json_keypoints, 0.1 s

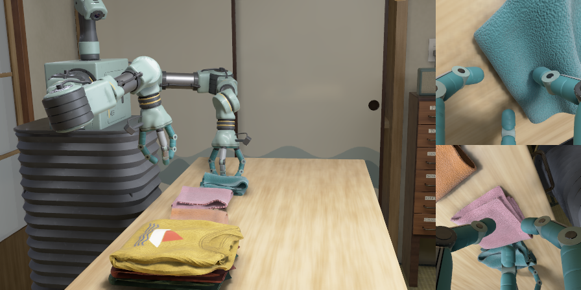R 331 -253 970, 13 14 -98, -51 86 5, 34, tips 0 -25 147, 22 13 147, -22 13 147. L 452 34 846, 0 -19 -98, 0 -98 19, 64, tips 0 40 147, 34 -20 147, -34 -20 146. Base. Camera 749 -1613 1290, -19 96 -20, 98 18 -3
{"right": {"points": [314.4, -269.6, 1087.7, 344.5, -275.9, 968.6, 316.6, -229.4, 971.5], "thumb": [0.0, -25.0, 146.5], "index": [21.9, 12.6, 146.6], "middle": [-21.7, 12.6, 146.8]}, "left": {"points": [452.4, 57.2, 963.9, 452.3, -6.6, 854.0, 452.1, 75.5, 838.1], "thumb": [0.0, 39.9, 146.5], "index": [34.4, -20.1, 146.8], "middle": [-34.5, -19.8, 146.2]}, "base": [0.0, 0.0, 0.000]}

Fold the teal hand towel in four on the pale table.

{"right": {"points": [314.4, -269.5, 1087.7, 344.7, -276.2, 968.6, 316.5, -229.2, 971.4], "thumb": [0.0, -24.9, 147.0], "index": [22.5, 12.6, 147.2], "middle": [-21.7, 12.7, 146.7]}, "left": {"points": [453.0, 57.5, 962.1, 452.2, -6.2, 852.2, 452.7, 75.8, 836.4], "thumb": [0.0, 39.4, 146.8], "index": [34.1, -20.2, 146.3], "middle": [-34.9, -19.3, 146.4]}, "base": [0.0, -0.1, 0.000]}
